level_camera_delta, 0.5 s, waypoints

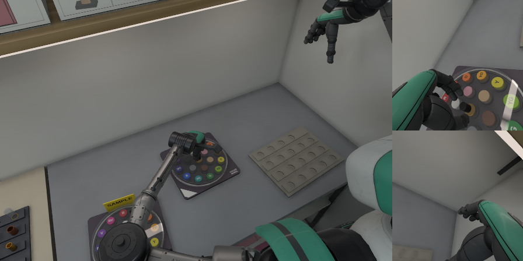R 354 397 689, 0 100 0, -24 0 97, 96, tips 15 -12 123, 21 106 124, 4 106 125, -13 107 122, -28 104 102. L -13 752 581, 3 100 5, -24 5 -97, 33, tips 15 -23 125, 24 -71 126, 6 -70 125, -10 -41 63, -22 -40 56. Base. Camera 821, -2 73 68, 100 3 0

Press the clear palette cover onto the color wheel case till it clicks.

R500500500 L481423471500500501499t500500500i500501500m500500500r500501503l501500502
